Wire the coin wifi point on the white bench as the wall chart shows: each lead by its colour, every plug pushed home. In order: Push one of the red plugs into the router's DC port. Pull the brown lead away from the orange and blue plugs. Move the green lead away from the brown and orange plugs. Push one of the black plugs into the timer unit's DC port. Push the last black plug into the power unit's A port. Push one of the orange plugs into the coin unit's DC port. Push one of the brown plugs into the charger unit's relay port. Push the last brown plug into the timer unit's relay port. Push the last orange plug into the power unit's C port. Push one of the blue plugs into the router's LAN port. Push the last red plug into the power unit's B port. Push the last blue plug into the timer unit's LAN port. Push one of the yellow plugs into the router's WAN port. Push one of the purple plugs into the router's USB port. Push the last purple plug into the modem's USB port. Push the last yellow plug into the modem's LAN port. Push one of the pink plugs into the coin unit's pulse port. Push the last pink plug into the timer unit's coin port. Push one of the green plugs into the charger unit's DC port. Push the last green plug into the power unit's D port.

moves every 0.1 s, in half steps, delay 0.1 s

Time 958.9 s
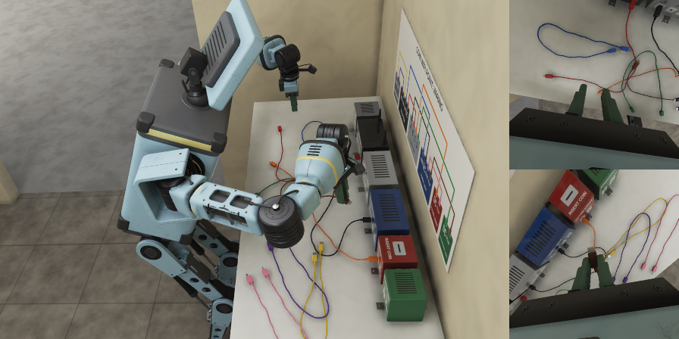C540 R543749491516598489442500419014e492707435 L515756635507600500494500400028e463718693

R499520382500476500500e428514426
R505542388500476500500
R509566402500476500500
R512586414498476501500
R513600432498478501500
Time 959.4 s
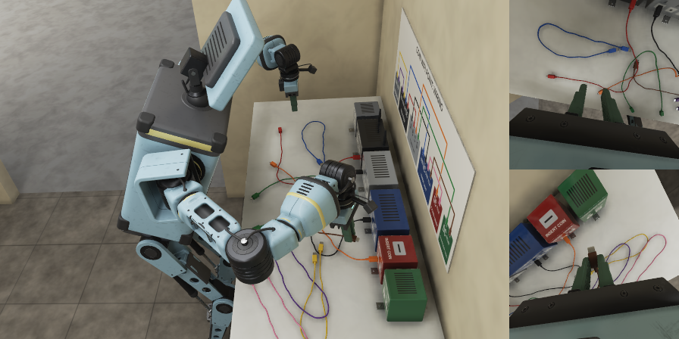C540 R544760465518598492459500409014e475714419 L515756635507600500494500400028e463718693

R516608444500478500500
R516612453500478500500
R517612458502480499500
R517598466502482499500
R520580474500482500500
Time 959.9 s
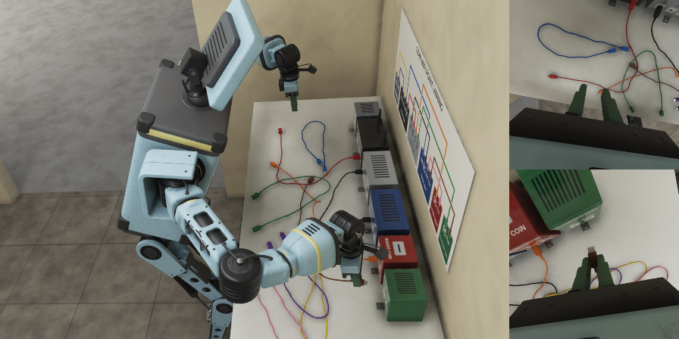C540 R549789451518598496478500402014e472725418 L515756635507600500494500400028e463718693

R529564485500482500500
R533552492500482500500
R533536497499486498500
R530522499499490498500e521506516
R521510499e516500511
